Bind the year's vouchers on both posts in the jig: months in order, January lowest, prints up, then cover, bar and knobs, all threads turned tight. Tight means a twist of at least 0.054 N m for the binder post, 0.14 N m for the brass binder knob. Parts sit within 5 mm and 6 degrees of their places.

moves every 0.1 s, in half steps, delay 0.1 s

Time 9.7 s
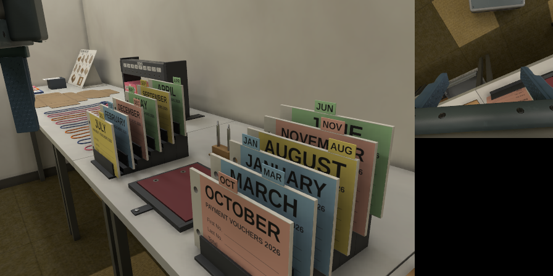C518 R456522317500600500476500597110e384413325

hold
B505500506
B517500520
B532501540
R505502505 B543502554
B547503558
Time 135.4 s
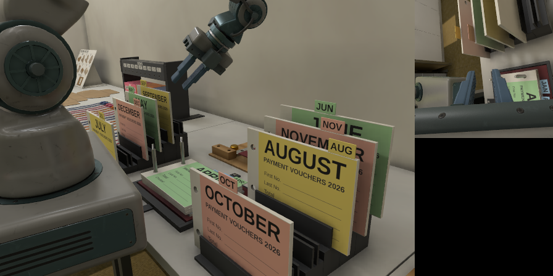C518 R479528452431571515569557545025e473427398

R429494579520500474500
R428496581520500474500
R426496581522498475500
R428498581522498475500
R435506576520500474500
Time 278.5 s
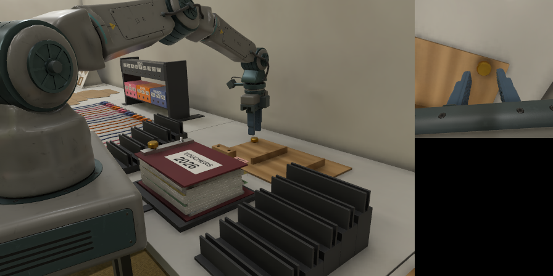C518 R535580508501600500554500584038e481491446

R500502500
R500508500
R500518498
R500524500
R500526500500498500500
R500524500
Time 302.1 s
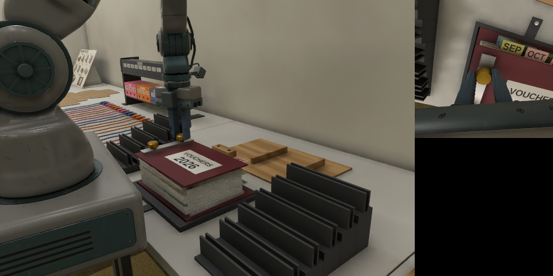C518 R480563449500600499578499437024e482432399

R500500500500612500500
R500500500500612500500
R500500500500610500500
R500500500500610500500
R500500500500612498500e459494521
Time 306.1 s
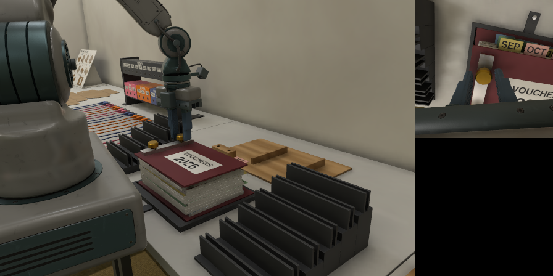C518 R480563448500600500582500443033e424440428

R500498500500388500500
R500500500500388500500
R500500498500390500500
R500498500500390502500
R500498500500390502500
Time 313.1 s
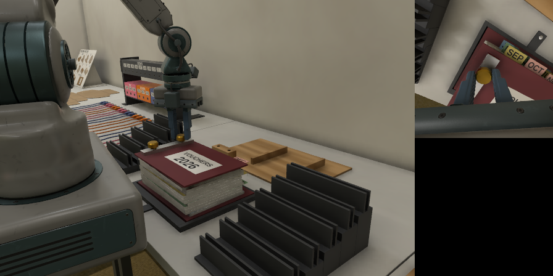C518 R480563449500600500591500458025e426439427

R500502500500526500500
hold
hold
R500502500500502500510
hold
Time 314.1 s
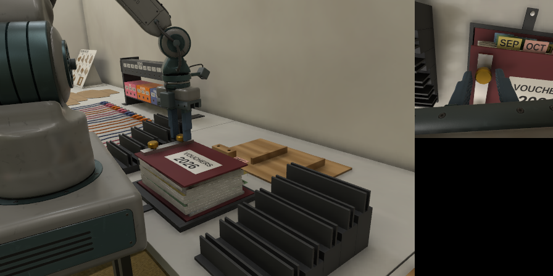C518 R480563448500600500574500432035e423441429

R500474498500500500504
R501450492
R502430484500500500509
R503416476
R506414473
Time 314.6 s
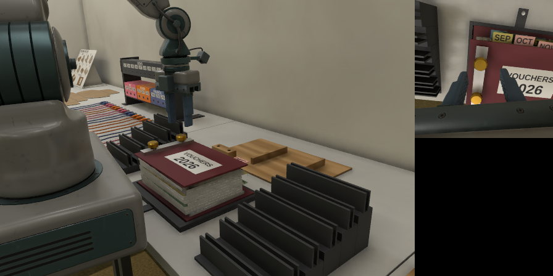C518 R481551446500600500574500432048e421435422

R505434476
R504460484
R503482492
R500494498500500500503
hold
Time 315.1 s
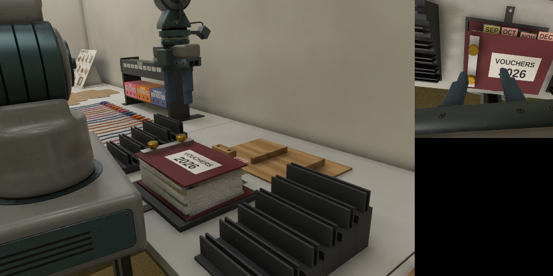C518 R482538442500600500574500432050e419427410

hold
hold
hold
hold
hold
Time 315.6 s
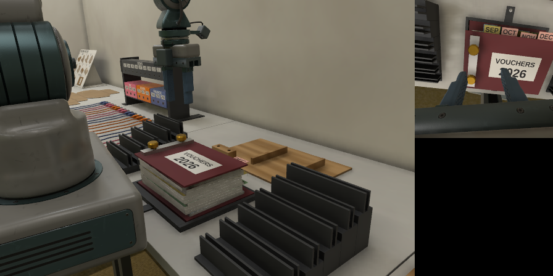C518 R482538442500600500574500432051e419427410

hold
hold
hold
hold
hold
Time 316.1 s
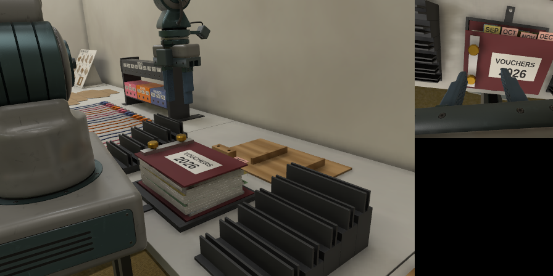C518 R482538442500600500574500432051e419427410

done
